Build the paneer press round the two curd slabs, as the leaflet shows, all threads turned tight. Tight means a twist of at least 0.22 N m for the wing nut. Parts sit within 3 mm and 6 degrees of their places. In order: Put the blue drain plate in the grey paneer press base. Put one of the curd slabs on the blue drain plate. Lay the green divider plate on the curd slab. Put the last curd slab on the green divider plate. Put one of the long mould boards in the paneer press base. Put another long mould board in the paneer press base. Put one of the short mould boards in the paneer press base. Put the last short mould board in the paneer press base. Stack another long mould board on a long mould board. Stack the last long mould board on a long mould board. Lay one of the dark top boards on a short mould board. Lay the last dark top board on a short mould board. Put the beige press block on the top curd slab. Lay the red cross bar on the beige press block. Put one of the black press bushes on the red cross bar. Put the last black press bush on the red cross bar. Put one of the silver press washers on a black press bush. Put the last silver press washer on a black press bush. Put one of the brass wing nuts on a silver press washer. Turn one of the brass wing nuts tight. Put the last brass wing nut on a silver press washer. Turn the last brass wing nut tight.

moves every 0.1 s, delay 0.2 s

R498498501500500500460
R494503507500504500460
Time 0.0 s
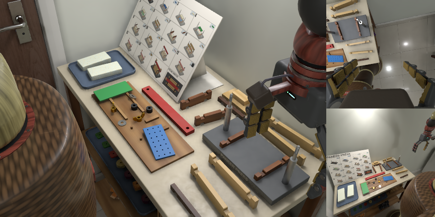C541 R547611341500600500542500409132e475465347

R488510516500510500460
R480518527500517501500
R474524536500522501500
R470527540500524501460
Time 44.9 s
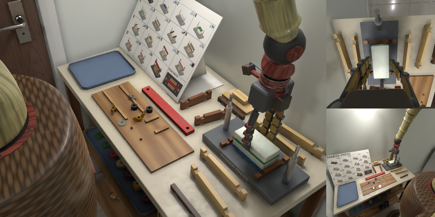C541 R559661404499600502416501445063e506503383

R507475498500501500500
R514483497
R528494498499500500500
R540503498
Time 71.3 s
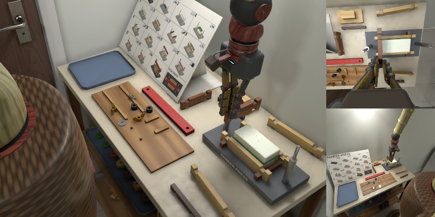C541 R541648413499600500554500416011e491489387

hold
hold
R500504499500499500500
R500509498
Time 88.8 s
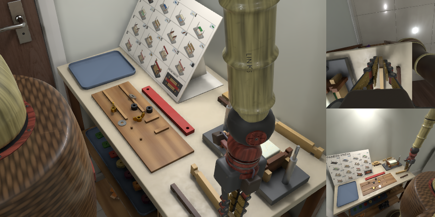C541 R536674358500600500411500454012e506504356

hold
R499498500500500499495
hold
hold
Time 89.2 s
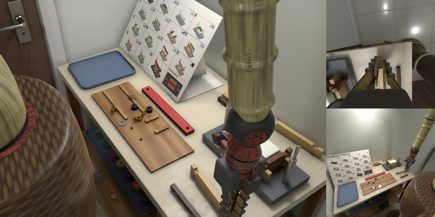C541 R536674358500600500411500454011e506504356

hold
hold
hold
R500486501
R502473503
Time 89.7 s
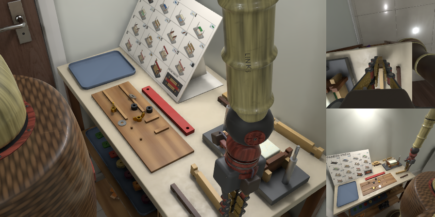C541 R536674358500600500411500454011e506504356

R509462511500499500500
R515460519500498501500
R523459525500497501500
R526460528500497501500
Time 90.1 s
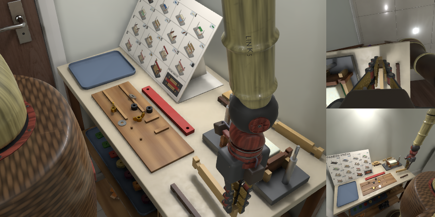C541 R540661362501600500412500453011e501494358

R529462529500498500500
R531465529501498500500
R533469530501498500500
R535472530500498500500
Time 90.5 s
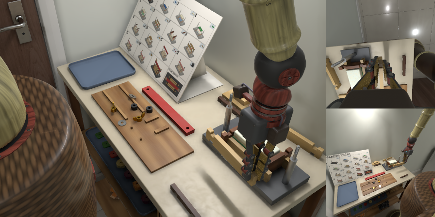C541 R552646374500600500414500450011e497487364

R536475531500498500500
R537479531501498499500
R532491528501498499500
R527504523
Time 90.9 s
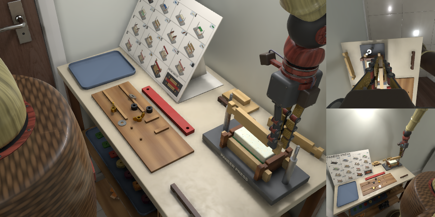C541 R565637385499600499415499447011e499487370

R518520515500499499500
R512529509
R504528504
R501520501
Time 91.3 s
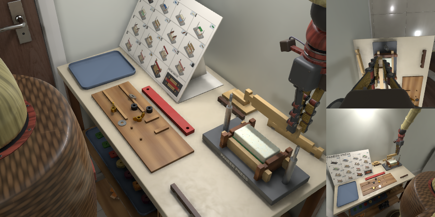C541 R576641394500600499416499446011e506497375

R498509499
R498502499
hold
hold
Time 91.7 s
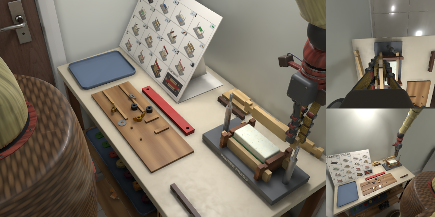C541 R577649394501600500416500446011e508500375

R499503499500499501500
R499508499
R498511499
R499510500
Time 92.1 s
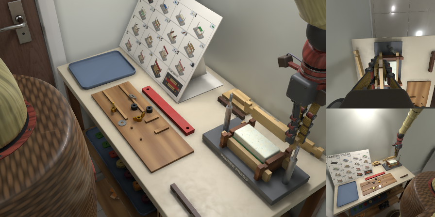C541 R577650394500600499416499445011e509502376

R499508500
R499508500
R498508499
R498508499
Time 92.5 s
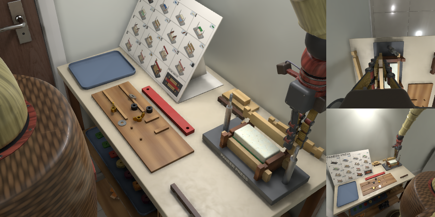C541 R577655394500600499416499445011e510505376

R499507500
R499507500
R499505500
R499503499
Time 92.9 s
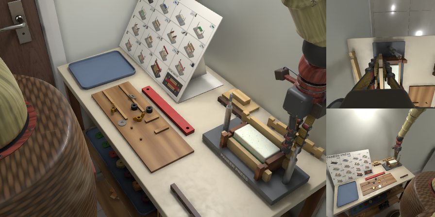C541 R577659394500600500416499445011e512508376

hold
hold
hold
R499499500500500500510
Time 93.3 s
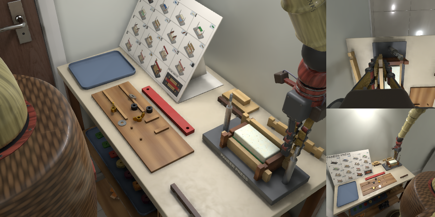C541 R577660394500600500416500445011e512509376

hold
hold
hold
R499498499
hold
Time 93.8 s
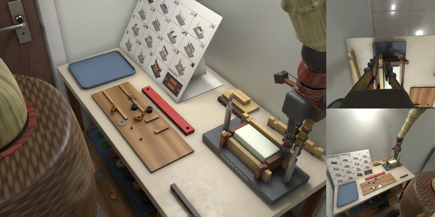C541 R577660394499600500416499445021e512509376

hold
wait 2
R499487500
R499477502
R500474509501499498500
